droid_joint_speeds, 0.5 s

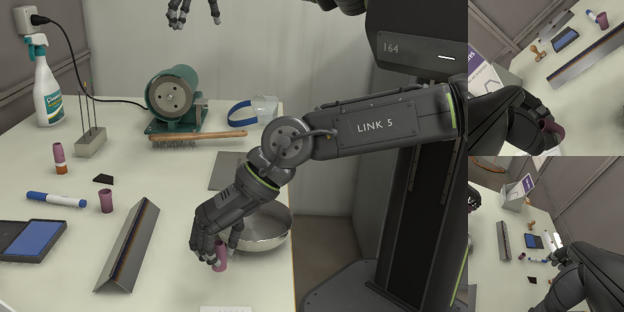R joints 39 90 -14 130 -98 81 -140, 415 -342 349, 0 0 -100, 100 0 0, 81, tips 13 -10 103, 18 89 104, 3 90 105, -11 90 102, -24 88 86. L joints 78 16 -101 66 64 -40 35, 640 4 79, 0 0 -100, -87 49 0, 15, tips 13 -24 104, 18 -51 106, 3 -52 105, -10 -44 102, -23 -46 92. Torso joints 671. Camera 955 409 479, -59 -69 -43, -76 65 1

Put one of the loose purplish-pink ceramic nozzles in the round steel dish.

[0.00, 0.00, 0.00, 0.00, 0.00, 0.00, 0.00, 0.00, 0.000, 0.000, 0.000, 0.000, 0.000, 0.000, 0.000, 0.000, 0.000, 0.000, 0.000, 0.000, 0.000, 0.000, 0.000, 0.05, 0.15, 0.00, 0.63, -0.39, -0.25, 0.53, 0.99, 0.000, 0.000, 0.000, 0.000, 0.000, 0.000, 0.000, 0.000, 0.000, 0.000, 0.000, 0.000, 0.000, 0.000, 0.000, 0.000]
